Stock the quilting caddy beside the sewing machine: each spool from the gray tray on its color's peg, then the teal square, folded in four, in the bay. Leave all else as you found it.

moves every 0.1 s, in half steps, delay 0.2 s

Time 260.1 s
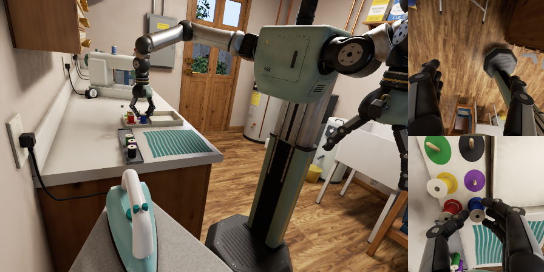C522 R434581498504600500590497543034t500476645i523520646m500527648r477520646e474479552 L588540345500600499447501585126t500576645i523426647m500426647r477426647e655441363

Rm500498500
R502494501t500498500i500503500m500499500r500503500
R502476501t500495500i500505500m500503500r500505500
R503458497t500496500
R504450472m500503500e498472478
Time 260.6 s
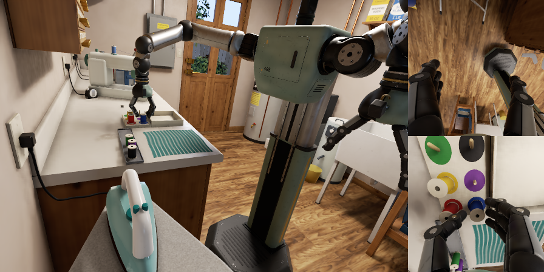C522 R434580498504600500590496543036t500473645i523526646m500526647r477526646e474479552 L587540345500600499447501585126t500576645i523426647m500426647r477426647e655441363

R504456444499500502500
R503474416501500503500
R505494400
R505504393
R504504397499500502500
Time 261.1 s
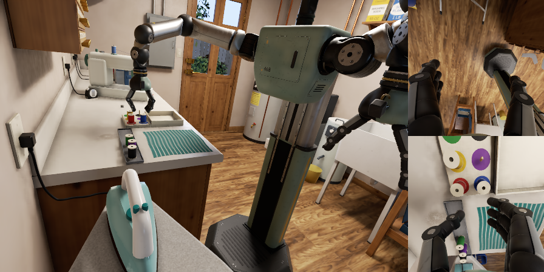C522 R435571484503600500590498543042t500469645i523529646m500529647r477529646e473474544 L588540345500600499447501585126t500576645i523426647m500426647r477426647e655441363

R506504396499500504500
R506502396
R506502398499500502500
R504502401
R504504420499500502500
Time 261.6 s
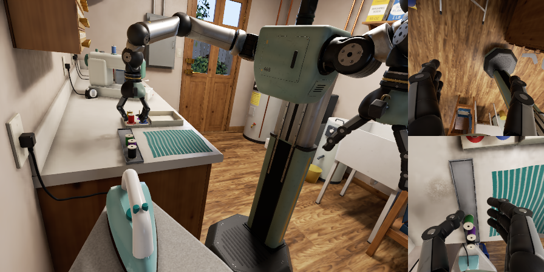C522 R436572454501600500590499543042t500469645i523529646m500529647r477529646e471476518 L588540345500600499447501585126t500576645i523426647m500426647r477426647e656441363

R503502446
R502500477499500502500
R501498498
hold
hold
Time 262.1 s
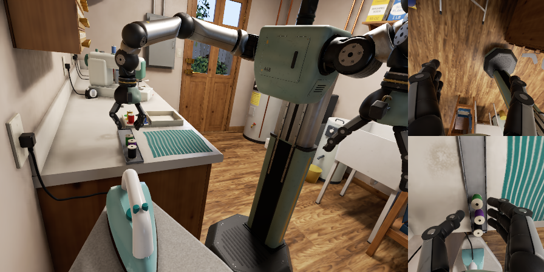C522 R437573438500600501590499543042t500469645i523529646m500529647r477529646e474479499 L588540345500600499447500585126t500576645i523426647m500426647r477426647e656441363

hold
hold
R501498503
hold
hold
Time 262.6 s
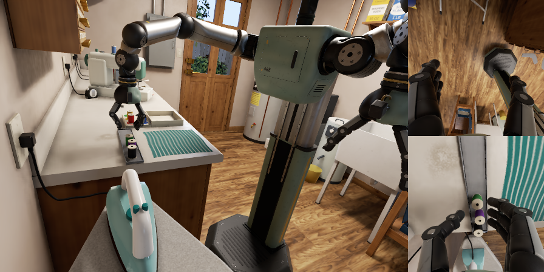C522 R437573438500600500590500543042t500469645i523529646m500529647r477529646e474479499 L588540345500600499447500585126t500576645i523426647m500426647r477426647e656441363

hold
hold
R500498504
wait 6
R502514505
R502530505t500502500i500499500m500498500r500499500e500514496
R503540503m500499500e500516494
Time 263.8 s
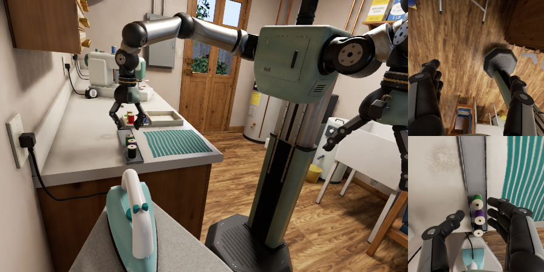C522 R436573438500600500590500543042t500469645i523529646m500529647r477529646e474478499 L588540345500600499447500585126t500576645i523426647m500426647r477426647e656441363

R504540501497500501500t500505499i500498500m500497499r500498500e500522494
R503534503t500502500i500498500m500497500r500498500
R501524503i500499500m500499500r500499500
R500514504t500504499i500498500m500498500r500498500
Rt500501500i500498500m500499500r500498500
